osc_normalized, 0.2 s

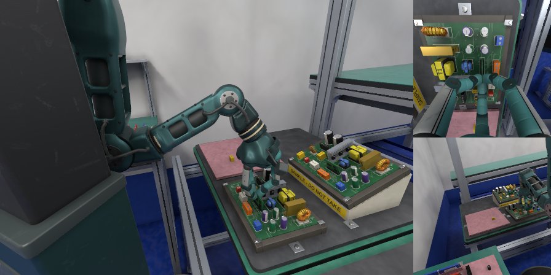R 195 -236 4, -3 0 -100, -15 99 1, 0, tips 0 -8 152, 7 4 152, -7 4 152. Base. Camera -208 -304 334, 83 40 -40, 41 -91 -6

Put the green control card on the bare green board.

[0.000, 0.004, -0.008, 0.000, 0.000, 0.000, 1.00, 0.000, 0.000, 0.000, 0.000, 0.000, 0.000, 0.000, 0.000, 0.000, 0.000, 0.000, 0.000]
